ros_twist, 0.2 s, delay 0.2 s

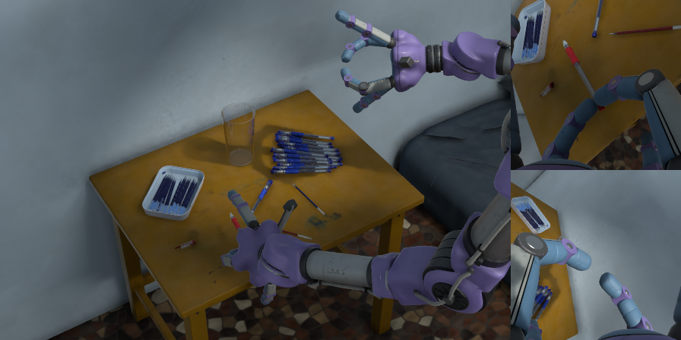R 604 -303 325, 90 40 -16, 42 -88 20, 22, tips 0 -21 163, 146 0 157, 0 21 163, -146 0 157. L 636 44 47, 60 -46 -65, -58 -81 4, 2, tips 0 11 162, 119 0 176, 1 -11 163, -119 0 176. Camera -64 1067 1420, 41 -61 -68, -85 -53 -3

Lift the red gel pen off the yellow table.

right_twist: {linear: {x: 0.000, y: 0.000, z: 0.000}, angular: {x: 0.00, y: 0.00, z: 0.00}}
right_gripper: {position: 0.022}
right_thumb: {thumb_x: 0.000, thumb_y: 0.000, thumb_z: 0.000}
right_index: {index_x: 0.000, index_y: 0.000, index_z: 0.000}
right_middle: {middle_x: 0.000, middle_y: 0.000, middle_z: 0.000}
right_ring: {ring_x: 0.000, ring_y: 0.000, ring_z: 0.000}
left_twist: {linear: {x: -0.001, y: -0.001, z: -0.001}, angular: {x: 0.00, y: 0.00, z: 0.00}}
left_gripper: {position: 0.000}
left_thumb: {thumb_x: 0.000, thumb_y: 0.000, thumb_z: 0.000}
left_index: {index_x: 0.000, index_y: 0.000, index_z: 0.000}
left_middle: {middle_x: 0.000, middle_y: 0.000, middle_z: 0.000}
left_ring: {ring_x: 0.000, ring_y: 0.000, ring_z: 0.000}
